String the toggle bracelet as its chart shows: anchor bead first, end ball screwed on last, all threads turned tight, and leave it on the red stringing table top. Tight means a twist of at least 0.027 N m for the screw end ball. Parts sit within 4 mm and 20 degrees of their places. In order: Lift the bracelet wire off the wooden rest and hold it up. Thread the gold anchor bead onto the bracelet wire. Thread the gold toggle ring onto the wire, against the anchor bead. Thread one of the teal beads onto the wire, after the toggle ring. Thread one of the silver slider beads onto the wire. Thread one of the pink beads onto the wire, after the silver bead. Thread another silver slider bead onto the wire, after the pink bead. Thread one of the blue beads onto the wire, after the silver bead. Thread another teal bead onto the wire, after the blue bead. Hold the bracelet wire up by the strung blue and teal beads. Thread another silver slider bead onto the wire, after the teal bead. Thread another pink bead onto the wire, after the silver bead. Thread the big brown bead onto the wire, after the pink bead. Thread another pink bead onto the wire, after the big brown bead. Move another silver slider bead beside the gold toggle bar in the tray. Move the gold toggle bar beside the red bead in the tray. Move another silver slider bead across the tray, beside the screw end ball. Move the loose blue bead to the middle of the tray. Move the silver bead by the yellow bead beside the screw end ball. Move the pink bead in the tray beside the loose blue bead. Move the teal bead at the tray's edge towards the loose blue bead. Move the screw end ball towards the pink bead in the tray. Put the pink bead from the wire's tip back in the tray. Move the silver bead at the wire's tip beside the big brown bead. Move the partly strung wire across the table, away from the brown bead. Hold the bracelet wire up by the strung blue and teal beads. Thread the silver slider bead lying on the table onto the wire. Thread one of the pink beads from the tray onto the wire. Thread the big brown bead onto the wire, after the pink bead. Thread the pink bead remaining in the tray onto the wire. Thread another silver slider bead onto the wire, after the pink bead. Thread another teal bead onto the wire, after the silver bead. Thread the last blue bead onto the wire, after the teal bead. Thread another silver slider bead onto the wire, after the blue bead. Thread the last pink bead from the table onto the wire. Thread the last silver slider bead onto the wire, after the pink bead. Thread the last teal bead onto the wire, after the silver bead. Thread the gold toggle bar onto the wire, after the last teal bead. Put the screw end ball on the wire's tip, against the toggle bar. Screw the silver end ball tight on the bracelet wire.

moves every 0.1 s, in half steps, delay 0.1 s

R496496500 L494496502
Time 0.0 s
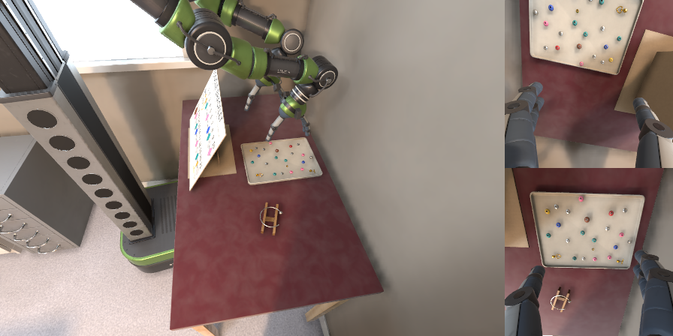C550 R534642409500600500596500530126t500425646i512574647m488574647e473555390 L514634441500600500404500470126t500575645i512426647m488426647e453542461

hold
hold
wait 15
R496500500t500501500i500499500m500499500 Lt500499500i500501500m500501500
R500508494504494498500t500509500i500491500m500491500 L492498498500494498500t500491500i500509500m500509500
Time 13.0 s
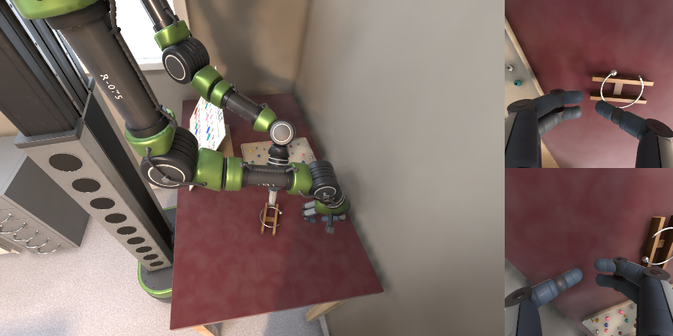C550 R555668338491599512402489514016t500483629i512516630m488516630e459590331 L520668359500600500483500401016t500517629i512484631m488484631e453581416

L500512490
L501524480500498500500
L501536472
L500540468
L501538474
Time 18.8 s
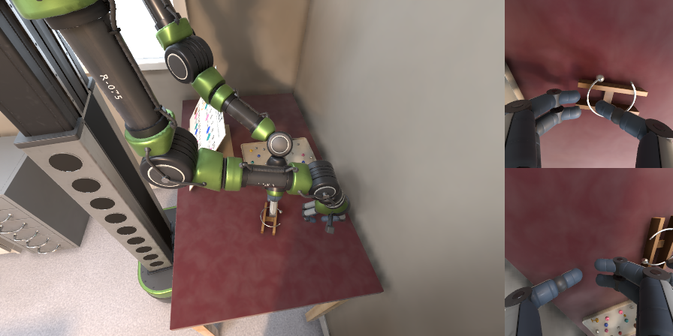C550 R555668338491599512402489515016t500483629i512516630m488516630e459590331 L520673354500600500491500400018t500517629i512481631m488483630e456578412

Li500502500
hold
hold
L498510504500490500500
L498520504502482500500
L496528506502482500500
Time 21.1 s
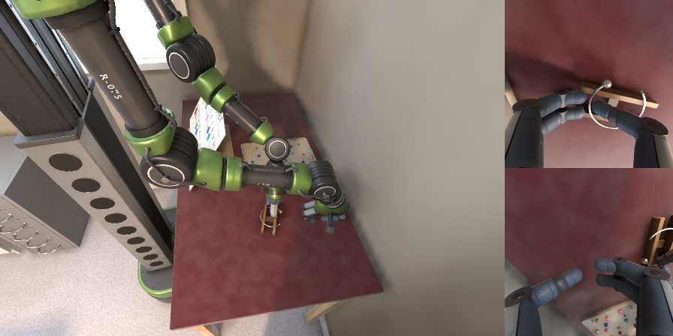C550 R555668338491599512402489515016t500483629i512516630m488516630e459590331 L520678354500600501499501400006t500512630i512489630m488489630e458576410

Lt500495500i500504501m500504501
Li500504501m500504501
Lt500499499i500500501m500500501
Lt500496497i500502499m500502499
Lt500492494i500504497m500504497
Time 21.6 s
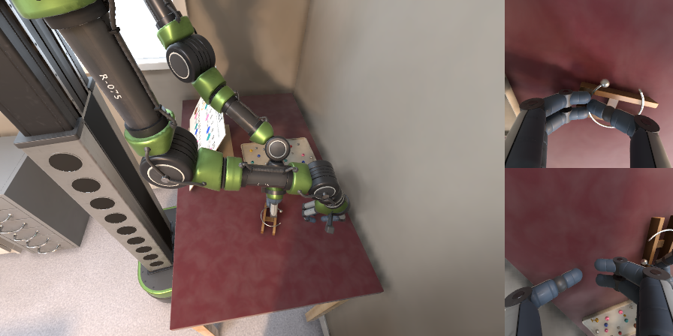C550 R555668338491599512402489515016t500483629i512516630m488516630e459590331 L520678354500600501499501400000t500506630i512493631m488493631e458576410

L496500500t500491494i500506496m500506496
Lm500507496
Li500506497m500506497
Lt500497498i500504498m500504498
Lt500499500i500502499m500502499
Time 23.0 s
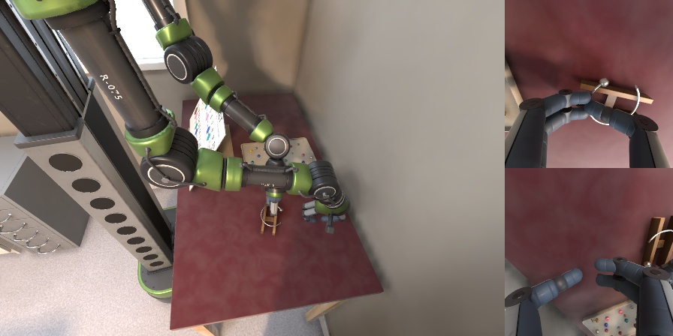C550 R555668338491599512402489515016t500483629i512516630m488516630e459590331 L520675354500600501499501400000t500503628i512493630m488493630e455579412

L500442504500510494500
L502456510497520488500t500496498i500504498m500504498
L511468517497530482500m500504497
L520472531495536478500t500495497i500505497m500505497
L532472542495540474500
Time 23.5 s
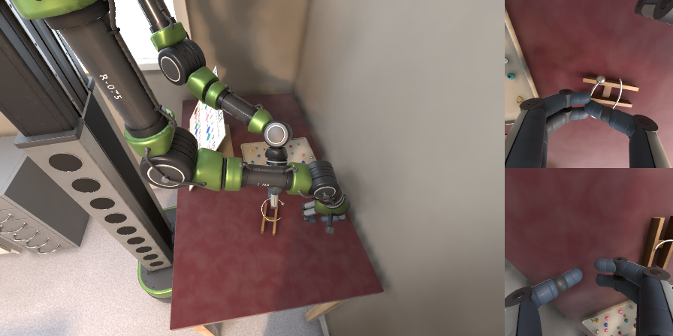C550 R555668338491599512402489515016t500483629i512516630m488516630e459590331 L520665355505600500491500400000t500503628i512494631m488494631e449582416

L541472556493542472500t500494496i500506496
L549474566491542472500m500506496
L558474573491540472500
L562476579489538473500t500493495i500507496m500507496
L566474583489538471500
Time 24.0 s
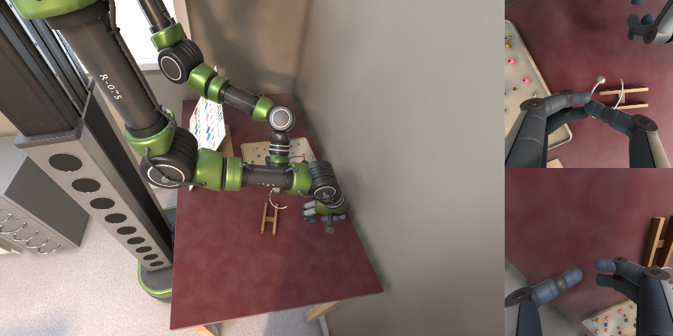C550 R555668338491599512402489515016t500483629i512516630m488516630e459590331 L528661363520598492468499405000t500503628i512494631m488494631e448584422

L568476587486538469500
L570476589484536469500
L571478591484536467500
L568478589484534467500
L566480585484532465500
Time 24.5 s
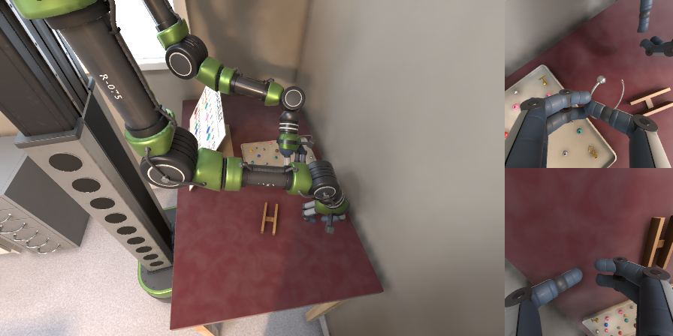C550 R555668338491599512402489515016t500483629i512516630m488516630e459590331 L543656380536590475443500418000t500503628i512494631m488494631e451583428

L564480581482530465500
L558484575482530465500
L553484567482530463500
L545488560482528463500
L539490552482526461500
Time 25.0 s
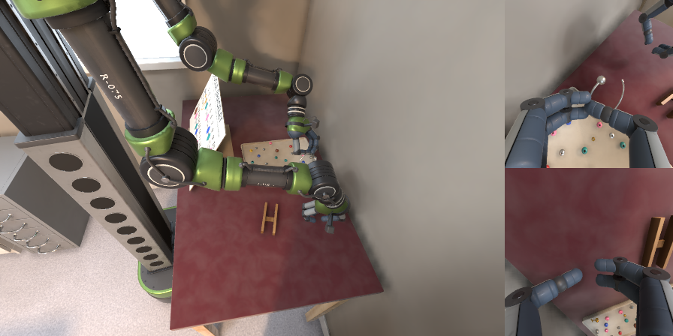C550 R555668338491599512402489515016t500483629i512516630m488516630e459590331 L555652395548577457428506431000t500503628i512494631m488494631e460580435

L530490545482524461500
L522494535482522461500
L513496523484518467500
L507496514487514473500
hold
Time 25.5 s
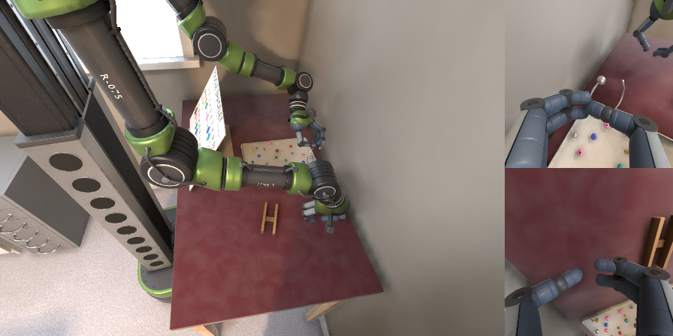C550 R555668338491599512402489515016t500483629i512516630m488516630e459590331 L562651402556559442421517441000t500503628i512494631m488494631e468575440

hold
L496498500500502496500
hold
hold
hold
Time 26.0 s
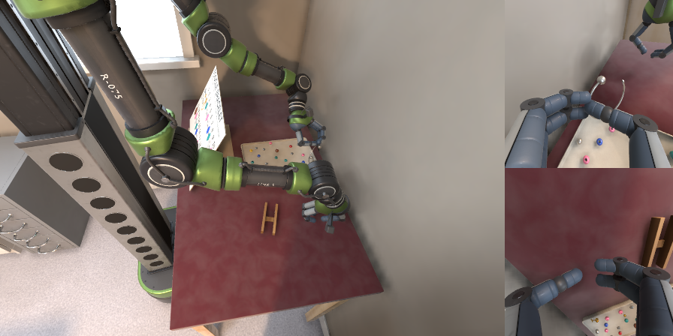C550 R555668338491599512402489515016t500483629i512516630m488516630e459590331 L562651403558551436420522444000t500503628i512494631m488494631e470573442

hold
hold
L498498500
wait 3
B500500501
B500499509
B499498523
L498498500 B498496540
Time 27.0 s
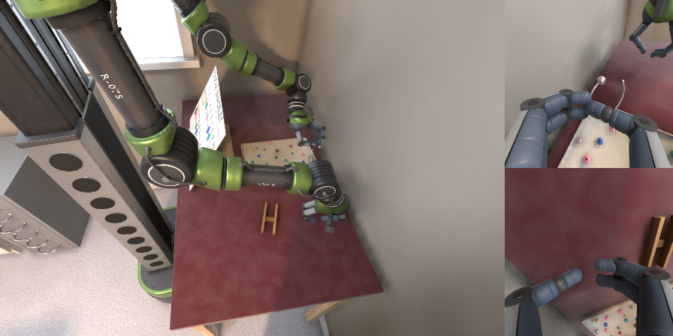C550 R555668339491599512402489514016t500483629i512516630m488516630e459590331 L562651404559551437420522444000t500503628i512494631m488494631e470573442

B498495554
B498494565
B498494572
B498494573
B498494570
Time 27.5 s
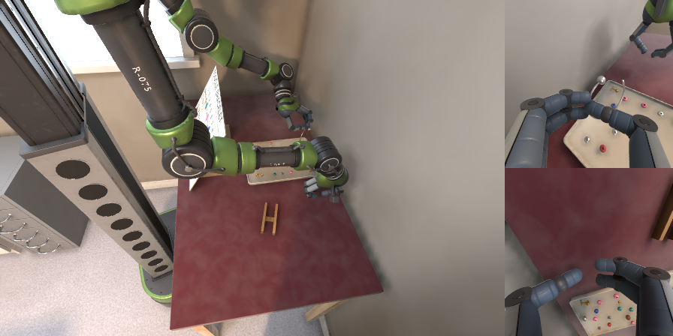C550 R560668365489599510401489495016t500483629i512516630m488516630e467590338 L554651430570551449433522429000t500503628i512494631m488494631e457573449

B498494561
B498495550
B499497534
B499499517
hold
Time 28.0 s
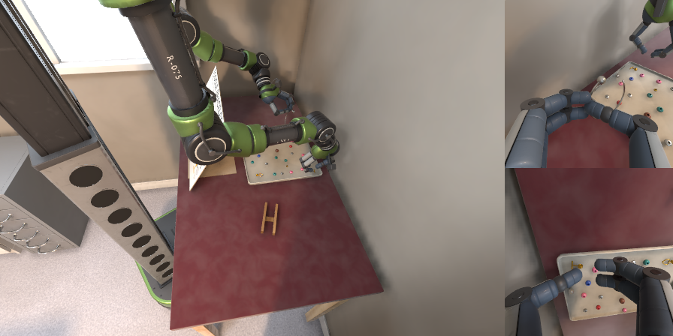C550 R559668391487599508404489476016t500483629i512516630m488516630e474590347 L542651454578551463447522418000t500503628i512494631m488494631e442573454

hold
hold
R488500508501498498500i500499500m500499500 L495494502500502494500
R474504518500494494500t500503499i500498499m500498499 L491488507501506485500
R447512533500488489500t500501500i500499500m500499500 L481474521501510475500
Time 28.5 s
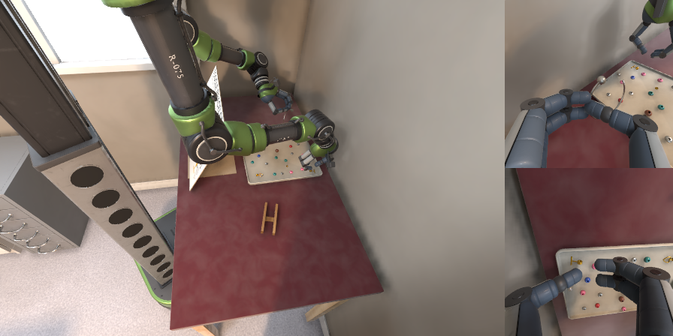C550 R559668393487599508404490474015t500483629i512515630m488515630e474590348 L540651456579550465449523417000t500503628i512494631m488494631e441573454

R426518543499484487500t500503499i500498499m500498499 L474456535502514467500
R416520541497482486500t500500501i500501501m500501501 L464438551502516460500
R417520533497482486500 L459428559501518458500
R425514534494480487500t500499501 L459428559502518456500
R435508536493480489500 L463436554501516458500
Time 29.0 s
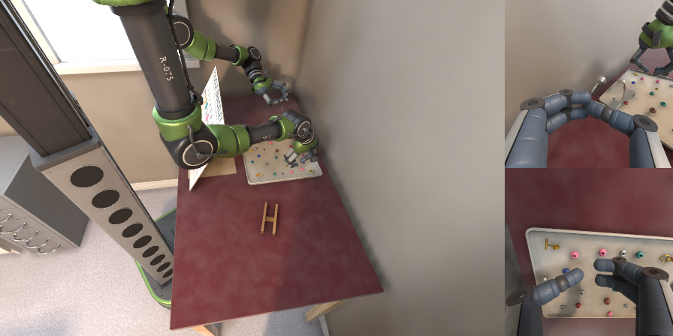C550 R546672400495600505407497464013t500484629i512515631m488515631e465591344 L535641463585532457448535422000t500503628i512494631m488494631e436575457

R451504535493482491500 L473456539501514464500
R464504527494486493500 L482474525500512472500
R481502516495490496500 L491488512501508481500
R490500509
hold
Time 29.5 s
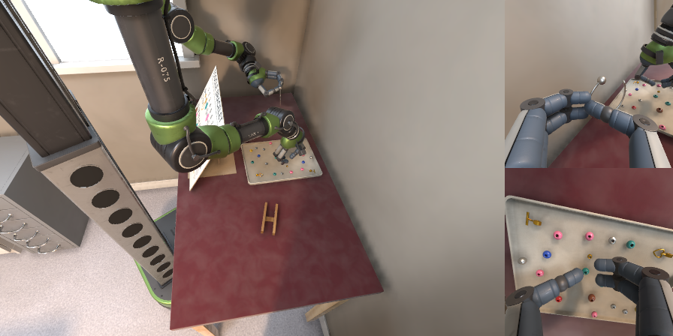C550 R538673406500600500411500455014t500484629i512515631m488515631e462591342 L531634470586514450450546427000t500503628i512494631m488494631e435572463

L497498497
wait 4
R501500498
hold
hold
hold
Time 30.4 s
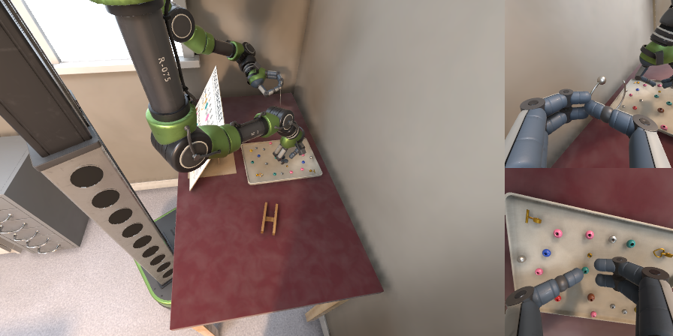C550 R538673406500600500411500454014t500484629i512515631m488515631e462591342 L531634470586514450450547427000t500503628i512494631m488494631e436572464

R498504499500498500500
R498510499500494500500
R498516499
R499518497500492500500
R498514499
hold
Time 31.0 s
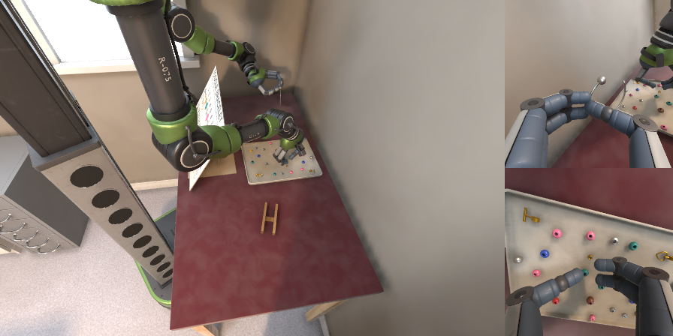C550 R538675406500600500412500452014t500484629i512515631m488515631e462591342 L531634470586514450450547427000t500503628i512494631m488494631e436572464

hold
hold
hold
R498510495501500498500
R496520492
R495526492
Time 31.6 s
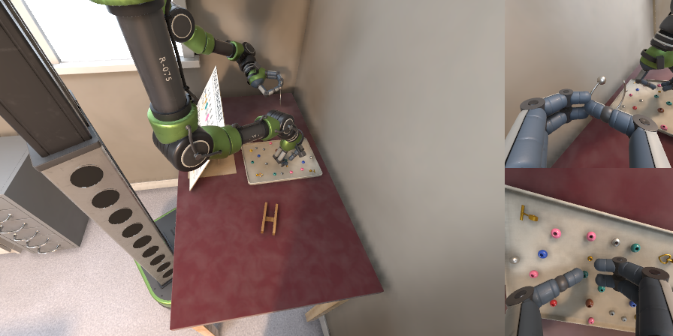C550 R538676406500600500413500451014t500484629i512515631m488515631e463591343 L531634470586514450450547427000t500503628i512494631m488494631e436572464

R496524494
R497520497
R499516497
hold
hold
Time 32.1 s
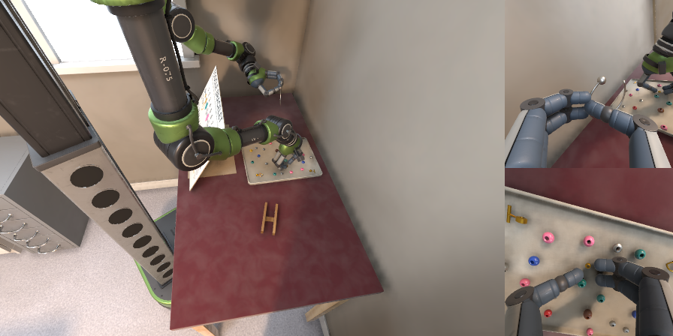C550 R538681405500600500413500451014t500484629i512515631m488515631e463591343 L531634470586514450450547427000t500503628i512494631m488494631e436572464

hold
hold
R498500499
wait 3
Rt500504500i500495500m500495500
Rt500505500
Rt500505500i500495500m500495500
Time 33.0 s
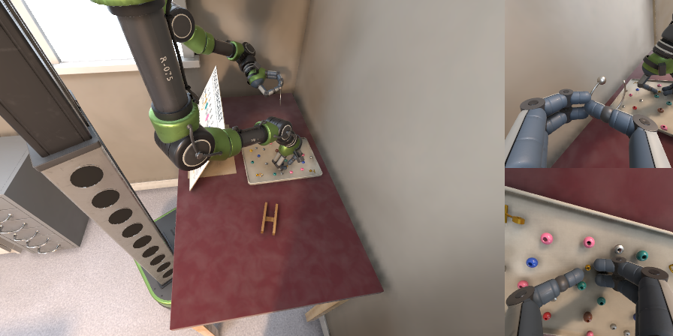C550 R538682405500600500413500451010t500486629i512513631m488513631e463591343 L531634470586514450450547427000t500503628i512494631m488494631e436572464

R498498499t500505500i500494499m500494499
Rt500505501i500495500m500495500
Rt500505500i500495500m500495500
Rt500501499i500499499m500500499
Ri500498498m500500499
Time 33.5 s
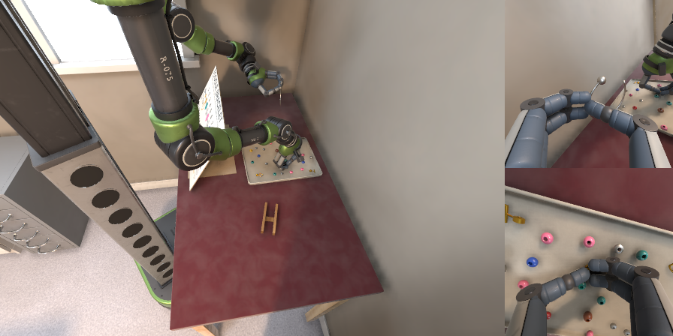C550 R538682405500600500413500451000t500492630i512508632m488507631e463591343 L531634470586514450450547427000t500503628i512494631m488494631e436572464

hold
R500494500t500502499i500496498m500498500
R500488500
R498480499
R498474499t500502500
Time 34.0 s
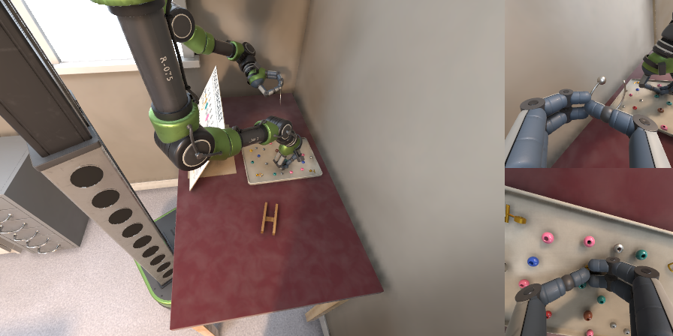C550 R538681405500600500413500451000t500493629i512508631m488505630e463591343 L531634470586514450450547427000t500503628i512494631m488494631e436572464

R498468499
R498466499
R498474499
hold
hold
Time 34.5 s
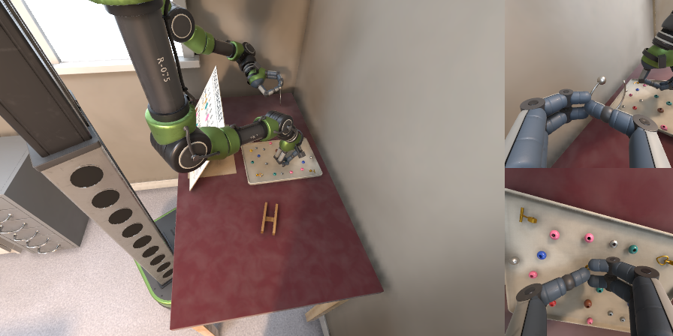C550 R538676405501600500413500451000t500493629i512508632m488505630e462591342 L531634470586514450450547427000t500503628i512494631m488494631e436572464

hold
hold
R500484506
R500468517503502499500
R501448537501504496500
R499434553501506496500
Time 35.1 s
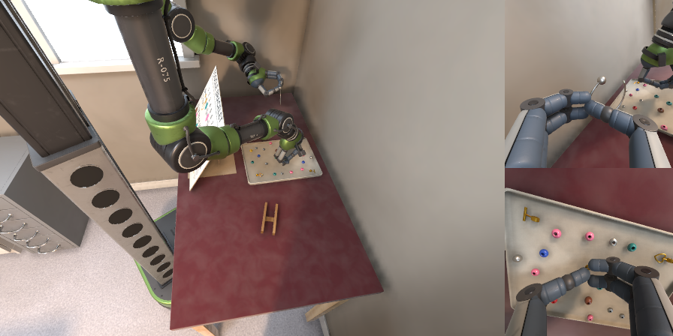C550 R538674406501600500413501451000t500493629i512508632m488505630e462591341 L531634470586514450450547427000t500503628i512494631m488494631e436572464

R500424564500506496500
R497420570500506496500
R496420569499506497500
R493418570499506497500
R491418569498506495500
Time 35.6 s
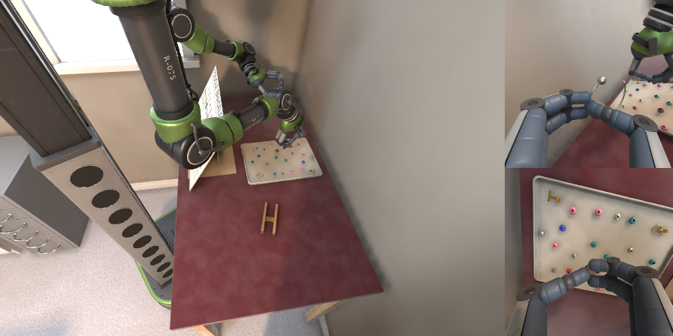C550 R538661417503600500411503454000t500493629i512508632m488505630e464591344 L531634470586514450450547427000t500503628i512494631m488494631e436572464

R487418568498506495500
R485418569498506495500
R483420568498506495500i500495497
R482422570496506494500
R480424571496506494500
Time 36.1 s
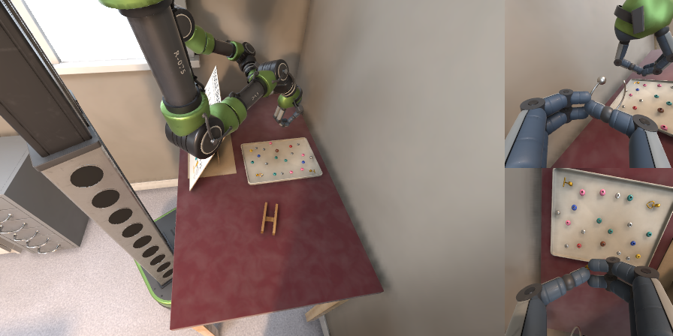C550 R536645431507600499410505457000t500493630i512508631m488505630e468590352 L531634470586514450450547427000t500503628i512494631m488494631e436572464

R476428576496508494500
R474432580496508492500t500502499i500499500
R470440585495508492500m500499500
R470450585493508489500
R473466573493508489500
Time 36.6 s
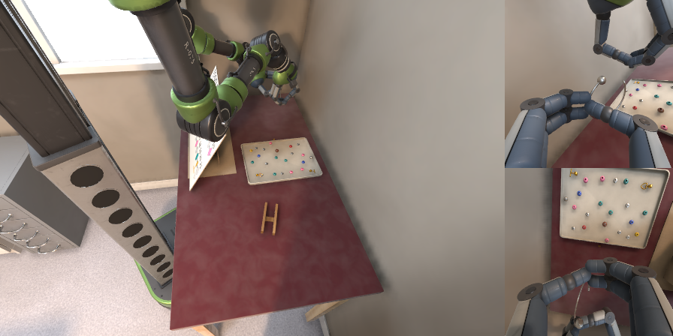C550 R532632445511599495408509462000t500494629i512504630m488505630e472588363 L531634470586514450450547427000t500503628i512494631m488494631e436572464

R479480556493508489500
hold
R494496515
R497498503
hold
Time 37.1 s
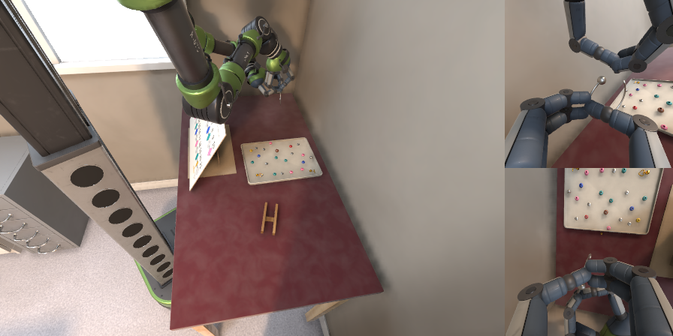C550 R529628456517598491407513465000t500494629i512505630m488505630e473585374 L531634470586514450450547427000t500503628i512494631m488494631e436572464

hold
hold
hold
hold
hold
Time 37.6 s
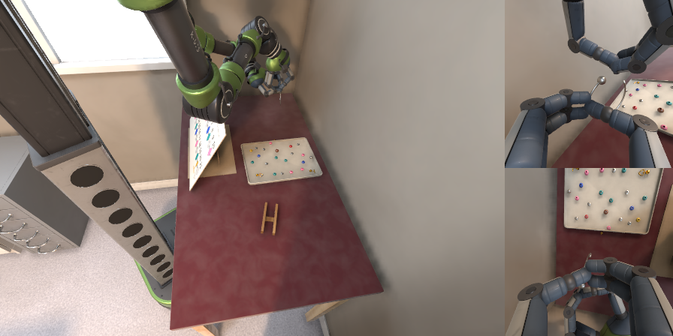C550 R528628456517598491407513465000t500494629i512505630m488505630e473584374 L531634470586514450450547427000t500503628i512494631m488494631e436572464

hold
hold
hold
hold
hold
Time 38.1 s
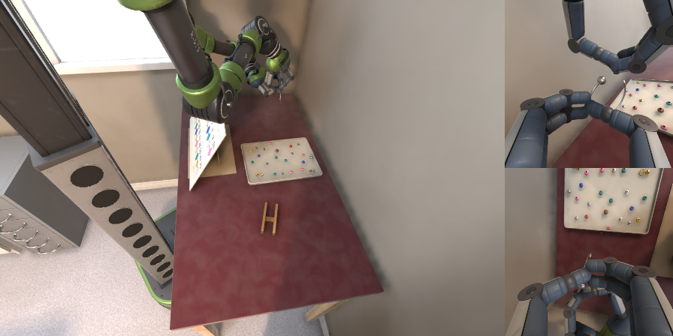C550 R528628456517598491407513465000t500494629i512505630m488505630e473584374 L531634470586514450450547427000t500503628i512494631m488494631e436572464

hold
hold
hold
hold
hold
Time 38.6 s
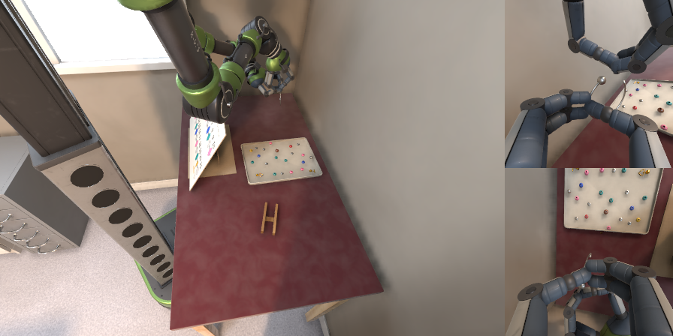C550 R528628456517598491407513465000t500494629i512505630m488505630e473584374 L531634470586514450450547427000t500503628i512494631m488494631e436572464

hold
hold
hold
hold
R501498481502502501500 L500492504498492499500
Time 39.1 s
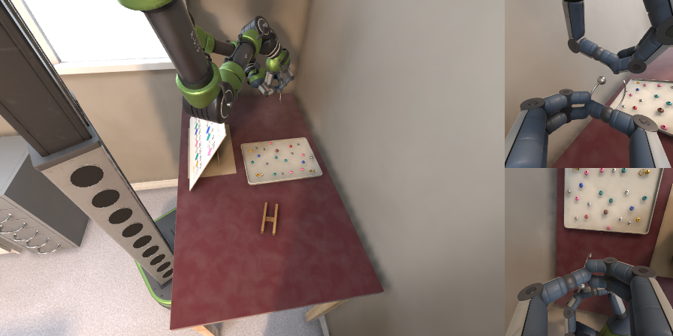C550 R528628456517598491407513465000t500494629i512505630m488505630e473584374 L531634470586514450450547427000t500503628i512494631m488494631e436572464

R503502463506506502500t500499500i500502501m500501500 L503482514497484497500
R503518446509510504500t500493500i500507501m500507500 L504462536495474496500
R498540437513514505500t500489501i500511501m500511501 L502442552496468494500
R492570448512514507500t500489500i500511500m500511500 L489440553495466496500
R487598461511512506500t500493500 L475450544495470496500
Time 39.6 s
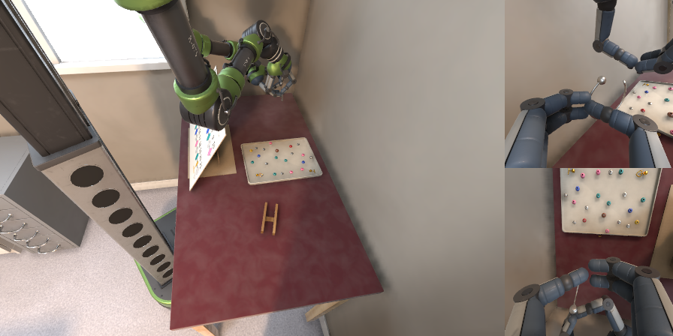C550 R529630450515599494406512470004t500489629i512510631m488510630e472587368 L532630474590512459458546422000t500503628i512494631m488494631e430576460

R484616479508510507500 L463466525495476496500
R483624487506508507500 L456482514497480497500
R486626497505508508500 L456494503498484499500
R492628499505508508500 L460502500500486500500
R497628501505506510500 L469508503501490503500
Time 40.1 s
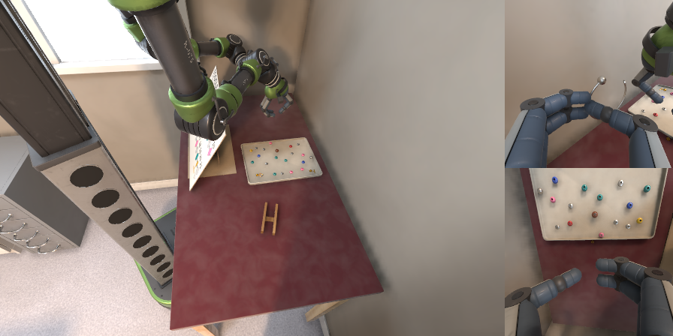C550 R526651445510599498403509477018t500482629i512517630m488517630e471588363 L526624481596510474473545415000t500503628i512494631m488494631e418583453

R505624504504506512500 L481510510503492503500
R507604503501506513500 L494508515505494504500
R511580504501506513500 L504504518507496505500
R508548501 L506500513
hold
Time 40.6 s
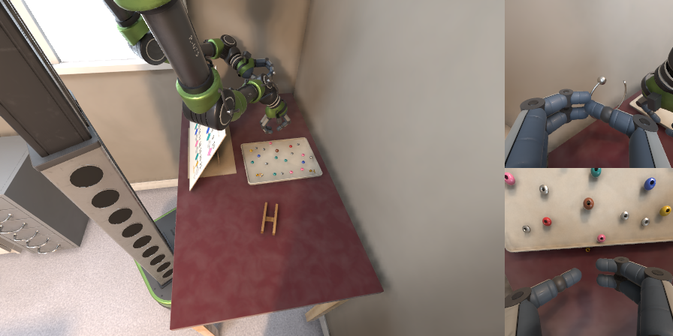C550 R527673446502600499402502481018t500482629i512517630m488517630e475585370 L523625483597512480476546414000t500503628i512494631m488494631e415585450

hold
R499500497 L499496497502500501500
hold
hold
R498510499
